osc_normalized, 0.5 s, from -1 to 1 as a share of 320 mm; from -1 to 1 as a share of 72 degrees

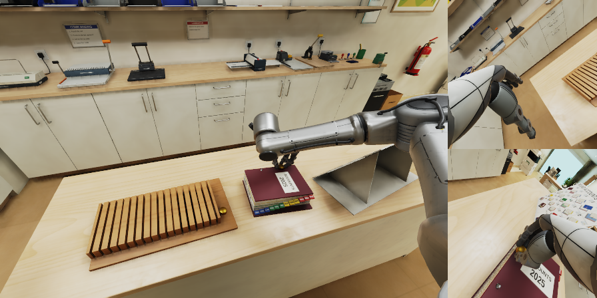R 624 -349 81, 0 0 -100, 17 -98 0, 14, tips 16 36 133, 26 63 134, 6 69 135, -11 46 61. L 430 500 378, 0 0 -100, -100 -1 0, 104, tips 9 10 133, 25 -112 135, 6 -113 135, -11 -113 131. Base. Head -12 38. Camera 140 -17 586, 77 -17 -62, -21 -98 0

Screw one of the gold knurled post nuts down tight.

[0.001, -0.001, 0.000, 0.002, 0.000, -0.049, 0.72, -0.002, -0.072, 0.027, 0.005, 0.023, 0.008, 0.002, 0.052, 0.022, 0.000, 0.000, 0.000, -0.001, -0.001, 0.001, 0.000, 0.000, 0.000, -1.00, 0.000, 0.000, 0.000, 0.000, 0.000, 0.000, 0.000, 0.000, 0.000, 0.000, 0.000, 0.000, 0.000, 0.000, 0.000, 0.000, 0.000]
